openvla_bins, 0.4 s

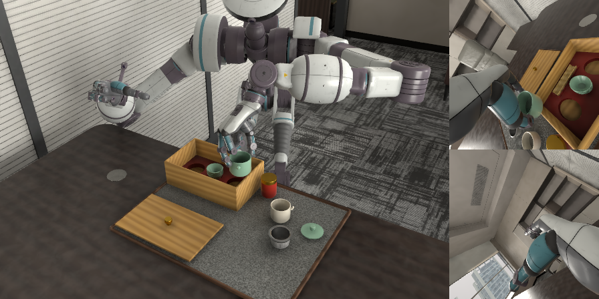R -294 -161 1363, 71 23 -66, -68 3 -73, 119, tips 21 -14 152, 30 130 154, 6 130 155. L 44 21 1400, 18 92 34, 83 -33 45, 41, tips 21 -16 153, 21 -99 155, 9 -55 79. Camera 1760, -4 -83 -55

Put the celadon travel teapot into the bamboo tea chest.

128 128 128 128 128 128 255 128 128 128 128 128 128 128 128 128 122 113 163 129 175 160 55 128 128 128 128 128 128 128 128 128
